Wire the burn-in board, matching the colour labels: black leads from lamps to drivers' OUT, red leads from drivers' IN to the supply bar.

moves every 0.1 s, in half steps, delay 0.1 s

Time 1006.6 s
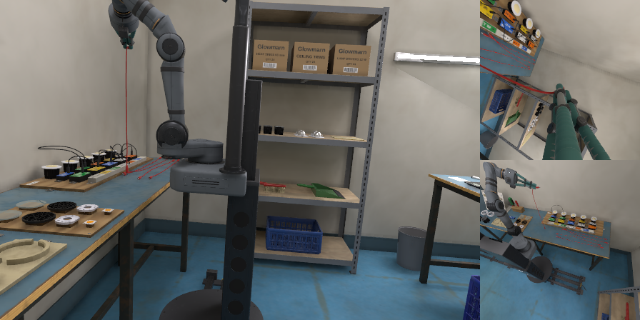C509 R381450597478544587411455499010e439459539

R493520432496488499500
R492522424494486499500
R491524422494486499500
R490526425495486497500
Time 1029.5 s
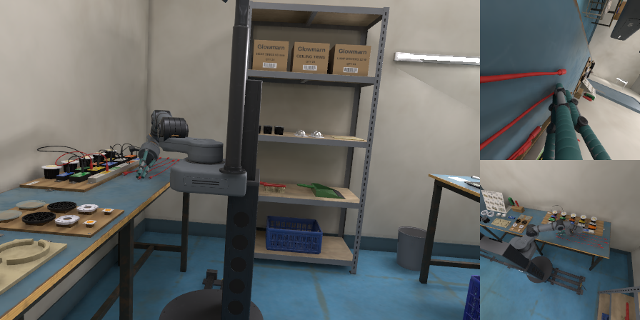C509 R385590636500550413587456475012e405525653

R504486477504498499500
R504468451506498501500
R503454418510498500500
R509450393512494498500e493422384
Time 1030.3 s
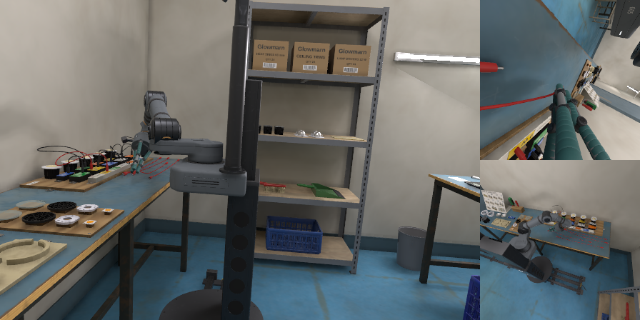C509 R388577602503561421588460473010e405498613

R506468375514490502500
R499456385523490502500
R483440422537488502500
R465426461547486504500
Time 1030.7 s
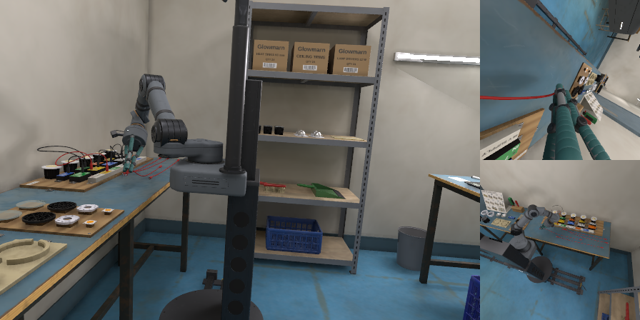C509 R388569577507572431590466474010e411481583

R450430494550486508500
R439442514548486510500e510470423
R429456524548486510500e502490437
R419468525551486514500e493496444
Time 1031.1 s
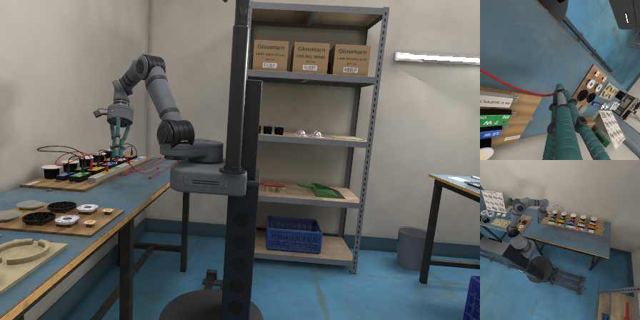C509 R378556576509591460594480473010e413473567

R413480524551486516500e489498447
R409492525552486518500
R407506523550486518500
R406518521550486520500
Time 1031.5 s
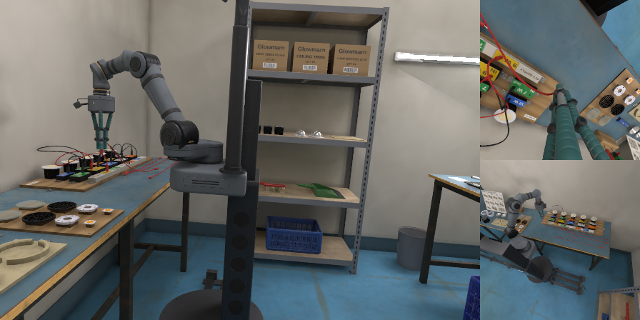C509 R357551583500600503598501481010e409474554

R408536519550486522500
R412554517548486522500
R429568512538488520500
R450572506527490514500
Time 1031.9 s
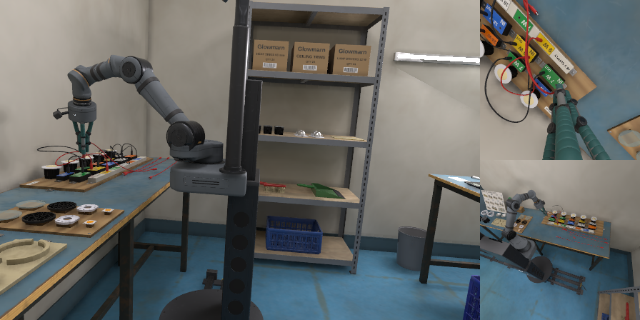C509 R338560586484592536598520494010e405482545

R472560505516494510500
R486546502509496505500
R496526503
hold
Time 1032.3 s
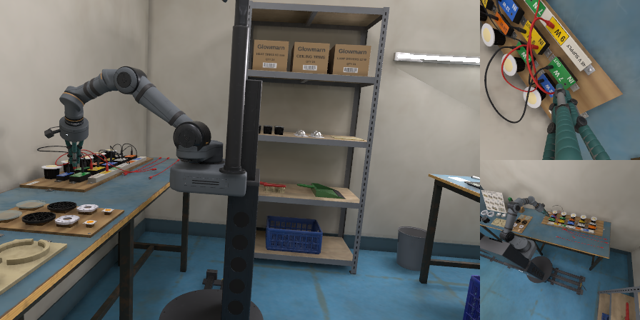C509 R332572587477586545597525500010e403489543

R502502502500500500500
hold
hold
R499506496500500498500
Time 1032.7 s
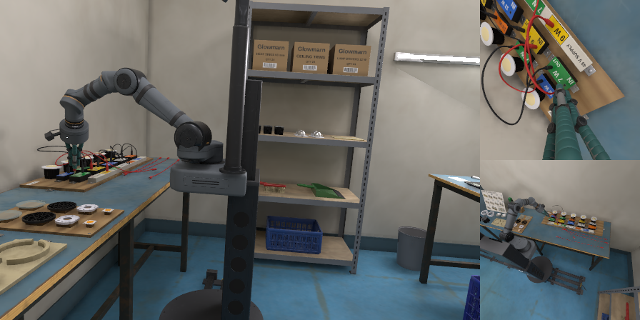C509 R332572587477586546597526500010e403489543

R499510492
R499512496500500498500
R500512502
R501510506
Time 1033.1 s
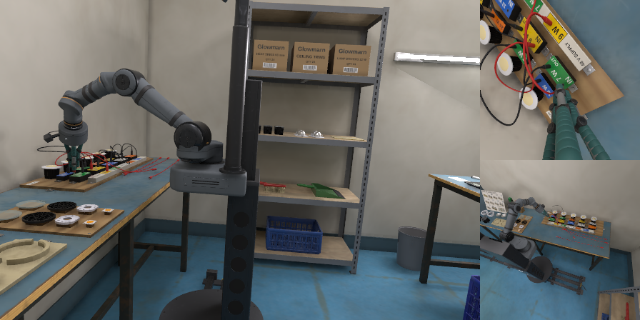C509 R332574586478586545597524500010e402490543

R501510508
R501510504
R500510500
hold
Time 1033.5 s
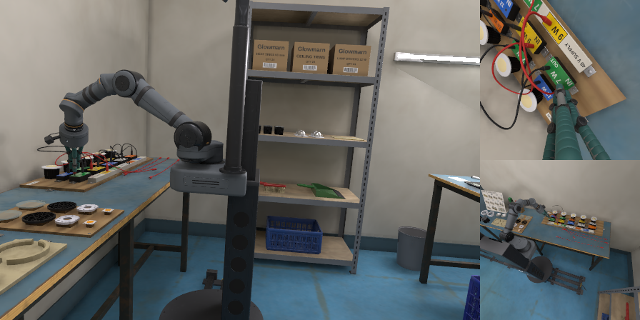C509 R332576587478586545597525500010e402490543

hold
R502522500
R502534500
R502534500
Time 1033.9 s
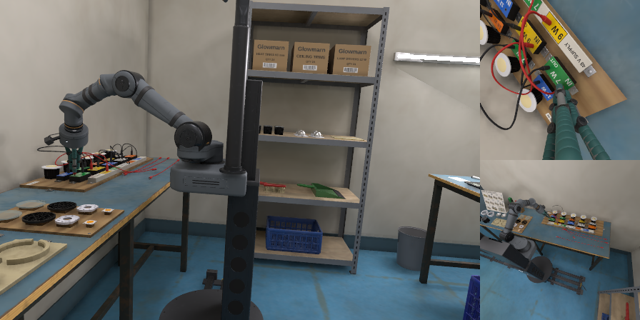C509 R332577587477586546597525501010e402492543

R502528502e495518505
R500514502e497510505
R500502500
R500498500
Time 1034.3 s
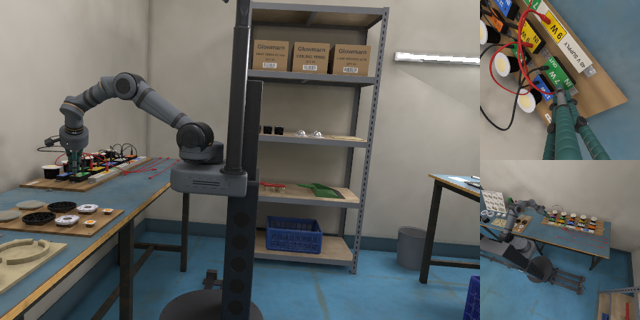C509 R332577587477586546597525501010e402492543

hold
hold
R500498500500500500514
hold
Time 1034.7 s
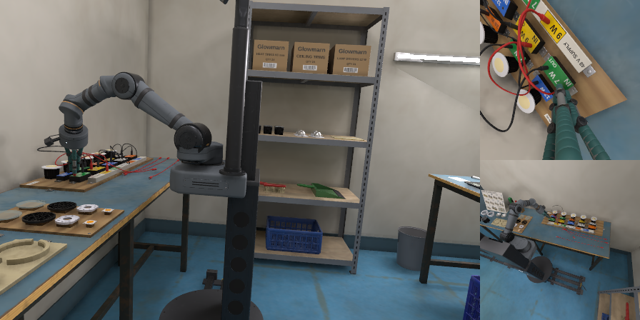C509 R332577587478587545597524500010e402492543

hold
hold
R500502500
hold
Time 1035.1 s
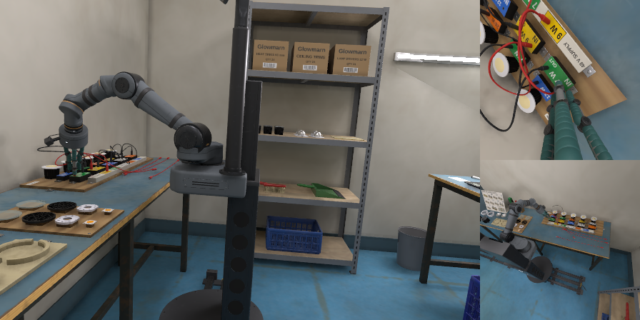C509 R332577587478587545597524500024e402492543

R504488497500498500500
R513462494498494498500
R525434494491484493500
R537412504482474489500
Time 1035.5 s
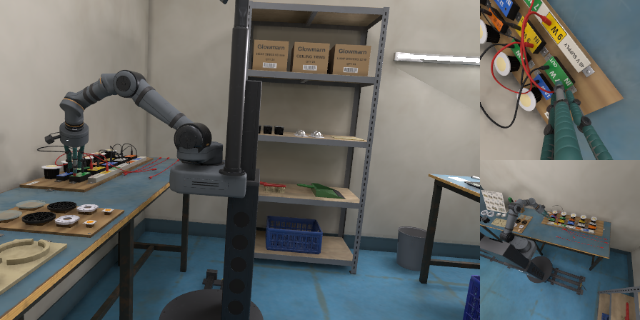C509 R334572586477587543597523504024e406486544

R544412519477466484500
R546430535474460480500
R547452549476458476500
R548468559478458475500
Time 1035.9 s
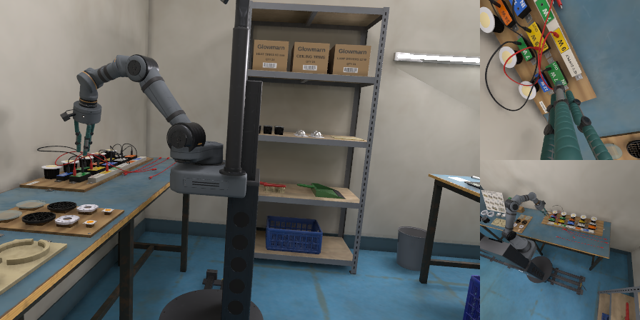C509 R344554592480595522595514527024e411474554

R549482567480458475500
R550492573481458473500
R547498577483458470500
R545504578485458470500
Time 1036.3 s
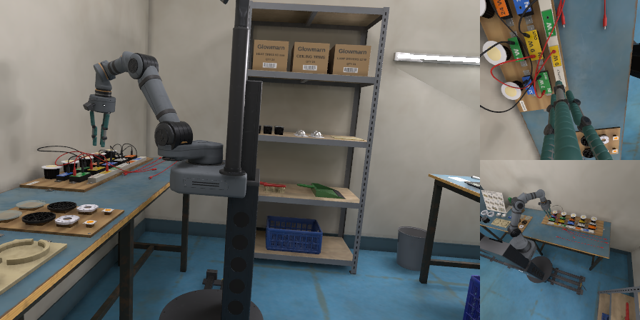C509 R354550606495600504584502555024e404474571

R544510580489460469500
R540514581491460469500
R536516581494458466500
R534518582497458468500
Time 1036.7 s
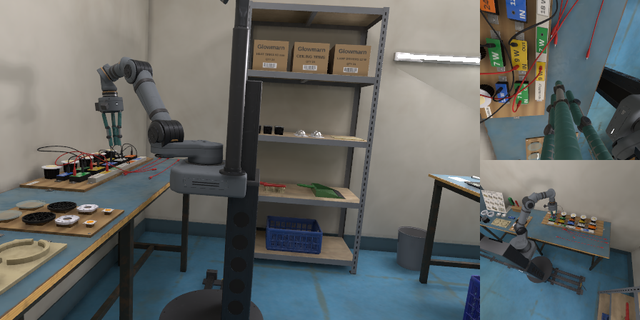C509 R364552624518598498562490578024e393479589

R531520580499460468500e459536557
R531520580503460469500e461538547
R527522581505458469500
R525522581507458470500
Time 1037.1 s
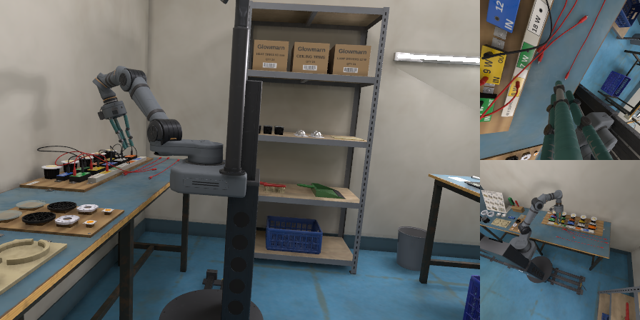C509 R370556639539592505535480592024e387485599

R522522582512458472500
R519524580514458471500
R517526578516458473500
R518528582518458473500
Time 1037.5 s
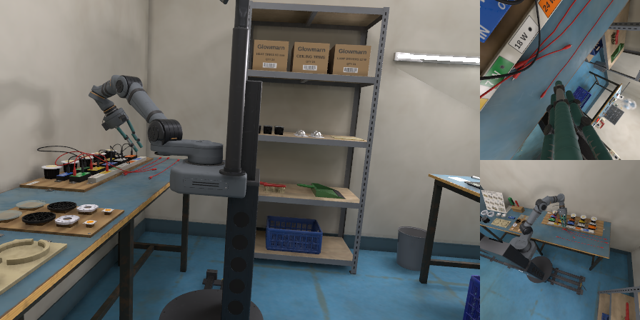C509 R376562660555578529494469595024e381493603

R517526580520458474500
R515526579522458476500e501526484
R514524571521462480500
R512522559518466487500
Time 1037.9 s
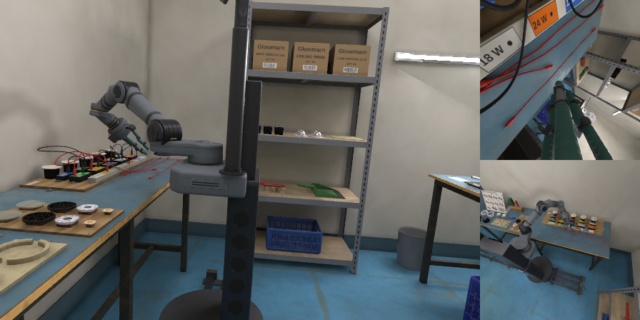C509 R380568677556561556459461582024e380499602

R510518547514474490500
R507512531511482494500
R503508518508488497500
hold
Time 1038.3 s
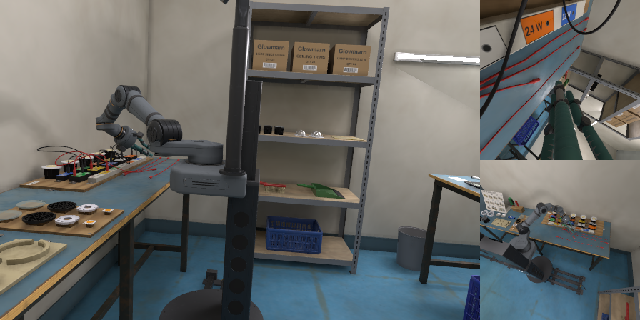C509 R382571686549551570443458571024e382501602

hold
hold
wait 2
R502502500
hold
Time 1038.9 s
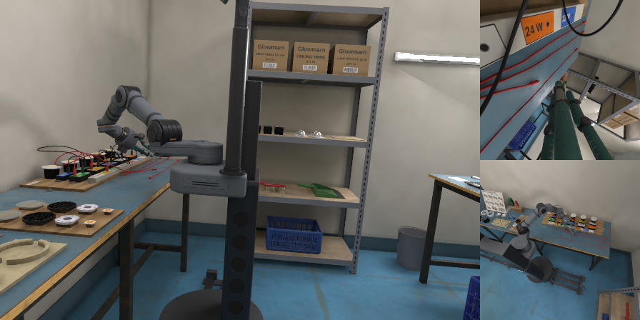C509 R382571687548550572441457569024e382501601

hold
hold
R507522495
R514546490
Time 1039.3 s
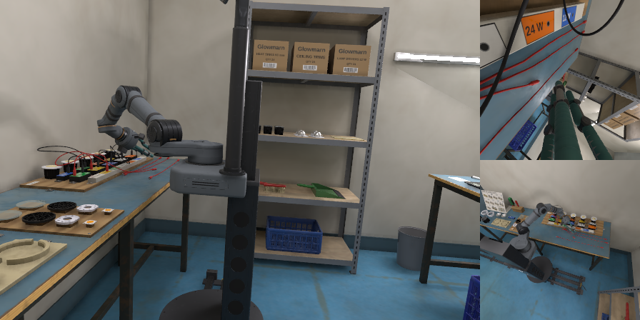C509 R382573687548550572442457569024e382502602

R516560487500502500500
R514560490
R511550492
R503536495
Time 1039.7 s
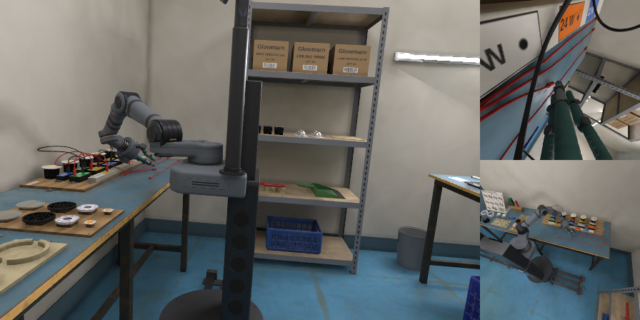C509 R386586684549550572442457569024e381508603

R500526498
R500518500
hold
R500506500
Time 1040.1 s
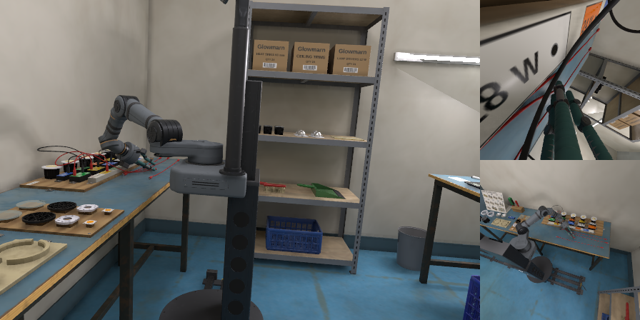C509 R386589684549550572442457569024e380511603

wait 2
R500508502498500500490
R500510502498500500490
R500510500498500500490
R496508503500500502481
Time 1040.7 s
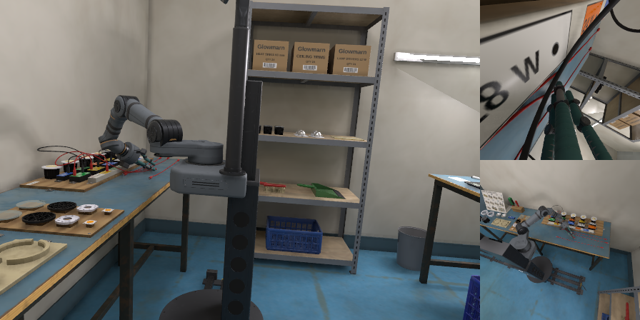C509 R386590684549550571442457570015e380511603

hold
R496498503498498502500
R498474500493500505500
R497444494485502509500
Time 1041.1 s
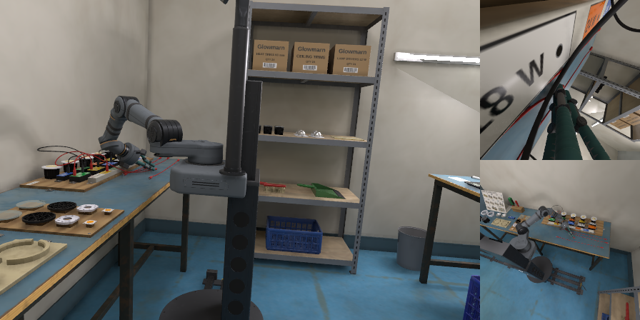C509 R386589684548551571443457570009e381508603

R493414485475504518500
R492400475466508526500
R491408469458512529500
R486424466457512531500
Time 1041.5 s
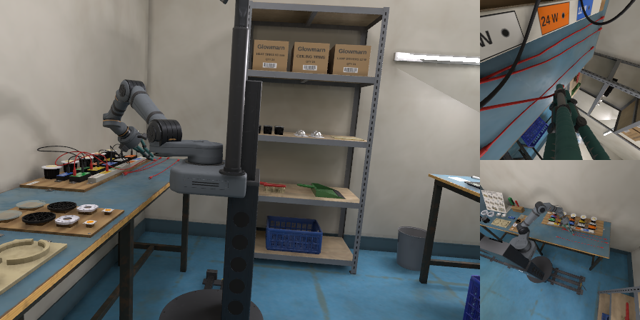C509 R384570680542571557452464580009e391487602

R480436463457512533500
R477444459459512533500
R472454456459512535500
R466464453459512535500
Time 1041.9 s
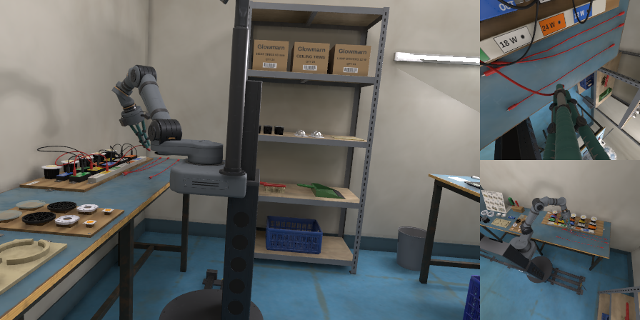C509 R381558672528591531465479591009e398478606

R459476450459510537500
R453486451460510539500e524500533
R447498452462512541500
R444514455462512541500
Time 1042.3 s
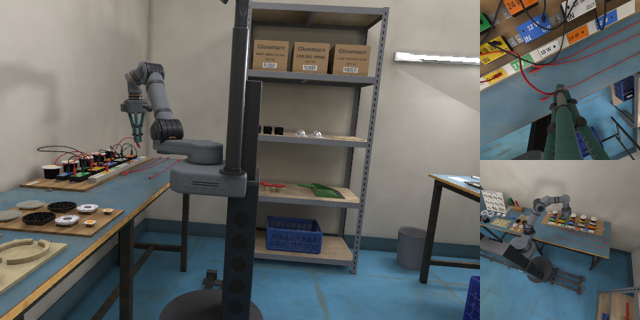C509 R370552661498600498477501597009e405476613

R443536463464512540500
R446554468466512540500
R455570475473510533500
R469574483482508523500
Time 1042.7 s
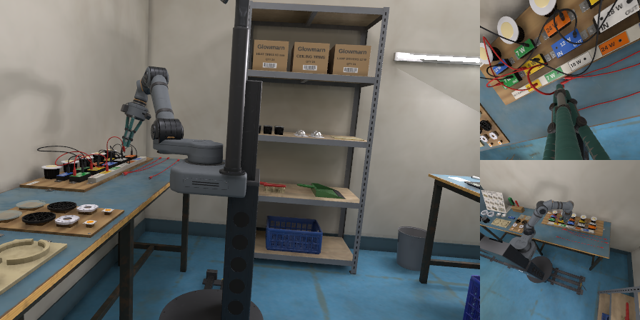C509 R359561653469592475482520596009e407481621

R482562489488504514500
R491544495493502509500
R496524499
hold
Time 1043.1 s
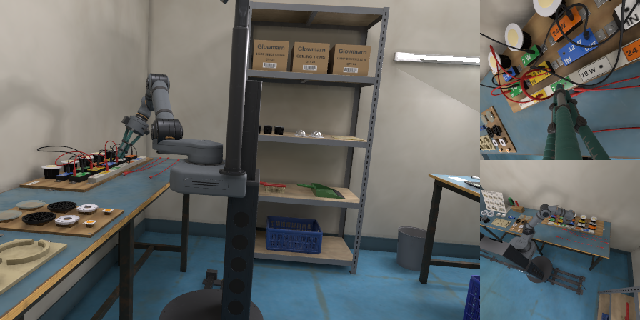C509 R355573651459586469483526595009e407486625

R500500498
hold
R502500500
R504504499496500499500
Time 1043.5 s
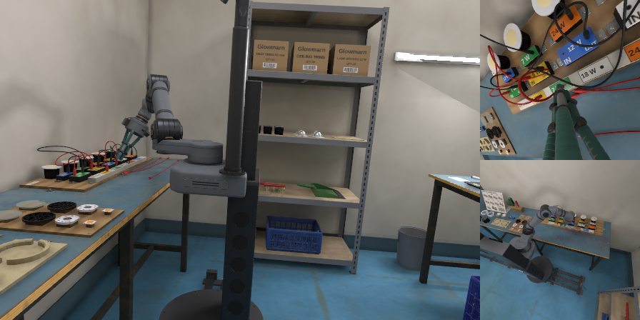C509 R355573651459586469483526595009e407486624

R506508501491500495500
R502510502
R496512501
R492510499
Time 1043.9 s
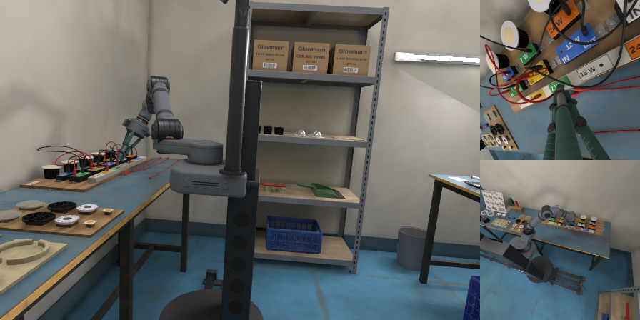C509 R355575651461585465483530594009e406488627

R492510499
R496510501
R502510500
R502512500
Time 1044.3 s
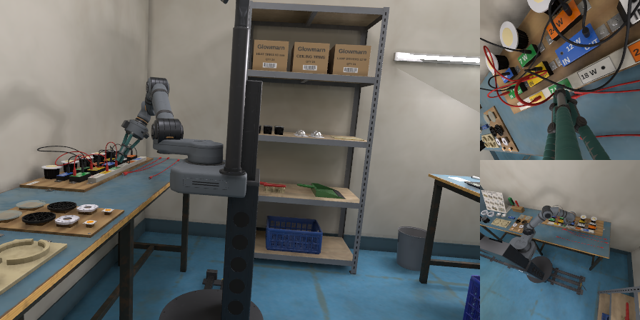C509 R354576651460585465483530594009e406489628

hold
hold
hold
R502522498
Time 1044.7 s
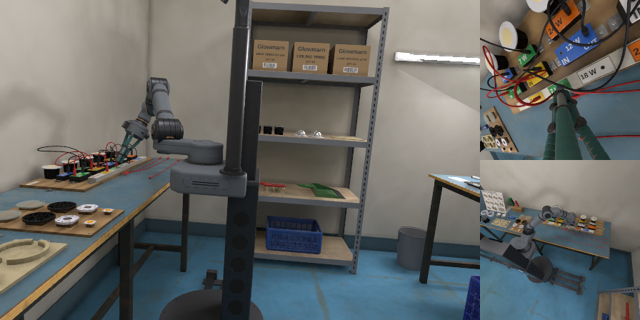C509 R354576651460585466483530594009e406489628

R502534498
R502536498
hold
R500514498
